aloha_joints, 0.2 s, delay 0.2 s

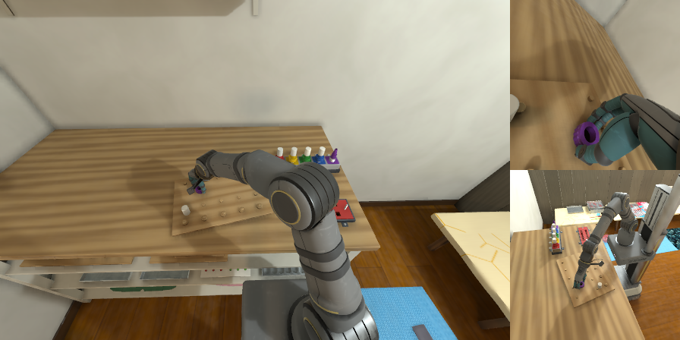R joints -24 30 17 91 -12 23 3, 478 354 26, 0 0 -100, 73 69 0, 31, tips 13 15 104, 20 60 105, 6 58 105. Torso joints 450. Base. Camera 20 157 583, 70 -2 -72, -3 -100 0
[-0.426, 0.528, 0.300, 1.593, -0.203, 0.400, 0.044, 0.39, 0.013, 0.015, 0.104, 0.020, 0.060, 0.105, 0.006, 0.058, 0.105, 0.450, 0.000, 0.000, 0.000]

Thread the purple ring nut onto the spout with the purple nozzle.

[-0.426, 0.528, 0.300, 1.593, -0.203, 0.400, 0.044, 0.16, 0.014, 0.034, 0.100, 0.019, 0.050, 0.103, 0.005, 0.053, 0.103, 0.450, 0.000, 0.000, 0.000]
